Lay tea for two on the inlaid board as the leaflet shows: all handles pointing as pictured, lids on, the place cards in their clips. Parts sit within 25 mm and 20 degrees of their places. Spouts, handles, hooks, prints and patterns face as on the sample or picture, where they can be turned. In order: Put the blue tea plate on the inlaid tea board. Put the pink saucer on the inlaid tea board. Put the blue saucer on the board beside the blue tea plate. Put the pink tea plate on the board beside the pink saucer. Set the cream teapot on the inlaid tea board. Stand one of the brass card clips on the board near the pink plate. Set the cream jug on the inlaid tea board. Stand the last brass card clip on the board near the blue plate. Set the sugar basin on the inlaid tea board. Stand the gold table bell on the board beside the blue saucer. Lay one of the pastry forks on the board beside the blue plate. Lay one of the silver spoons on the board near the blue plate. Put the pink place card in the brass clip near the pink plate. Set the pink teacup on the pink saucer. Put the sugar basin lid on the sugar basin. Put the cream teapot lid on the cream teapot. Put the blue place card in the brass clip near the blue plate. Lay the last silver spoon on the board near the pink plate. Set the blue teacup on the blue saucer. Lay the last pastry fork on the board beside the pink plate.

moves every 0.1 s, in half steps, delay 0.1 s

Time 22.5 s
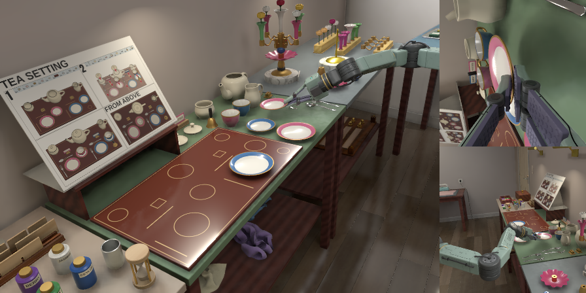C529 R556645584415550515550586491003e685621621

R555456429499462502500e549458517
R552464432500464500500
R547478441500468500500
R537494454499476502500
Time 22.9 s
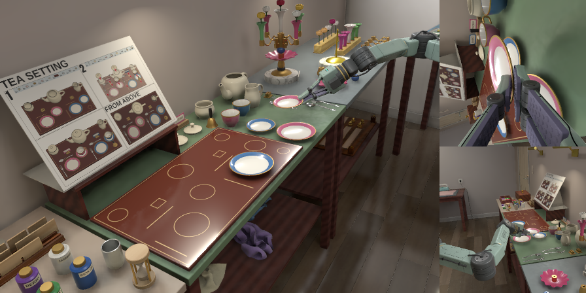C529 R567636570414550492550586505003e695612625

R522510470499484502500
R510518485e507506503
R505514493
hold
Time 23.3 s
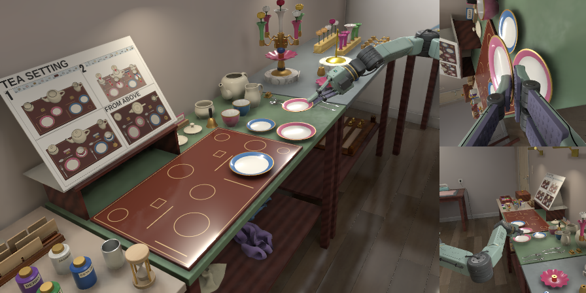C529 R573637563415550481549587511003e699612626

hold
hold
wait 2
B502503501
B505507503
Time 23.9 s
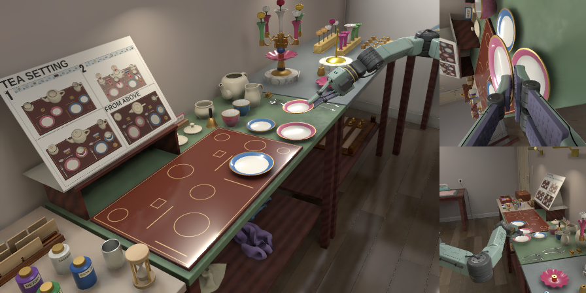C529 R573638563416550481549587511003e699612626

B508512505
B511517507
B514522509
B517527512
